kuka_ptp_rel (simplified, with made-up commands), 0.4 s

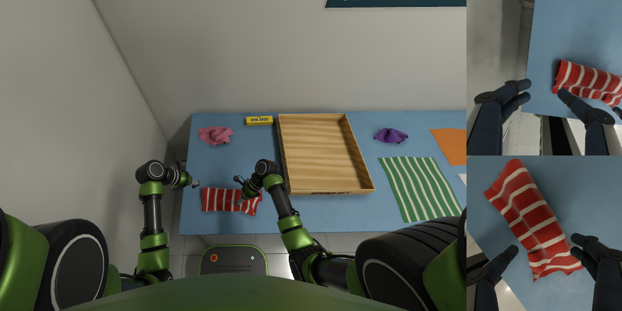R joints -14 -4 91 40 -105 42, 397 -38 102, 15 26 -95, 87 -50 0, 80, tips 0 -49 146, 12 48 147, -12 48 147. L joints 11 -13 114 42 -96 89, 404 204 179, 12 0 -99, 9 -100 1, 40, tips 0 29 146, 12 -28 147, -12 -28 147. Torso joints 805. Base. Head 0 60. Camera 99 0 993, 49 0 -87, 0 -100 0

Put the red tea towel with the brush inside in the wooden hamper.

R: PTP_REL {A1 -2.87, A2 5.85, A3 -8.96, A4 -3.24, A5 -2.53, A6 -8.65}
R: GRIP(81.4)
L: PTP_REL {A1 1.30, A2 1.07, A3 -1.33, A4 0.70, A5 0.16, A6 -0.89}
L: GRIP(40.7)
